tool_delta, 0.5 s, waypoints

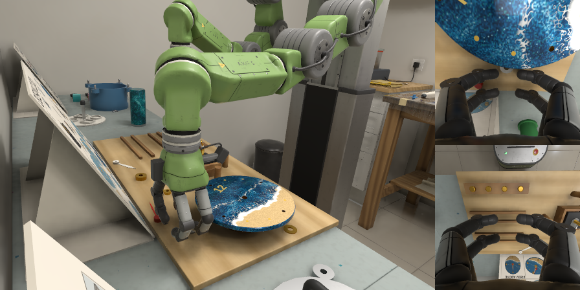R -103 204 874, 0 100 0, 56 0 -83, 27, tips 18 -22 131, 18 21 131, -18 21 131, -18 -21 131. L -47 314 428, 0 100 0, 55 0 -84, 26, tips 18 21 131, 18 -21 131, -18 -21 131, -18 21 131. Base. Camera 340, 2 35 94, 100 -6 0

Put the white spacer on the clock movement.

R499500500500500500499t500500500i500500500m500500500r500500500 L505500518500500500499t500498500i500502500m500501500r500498500 B500500500
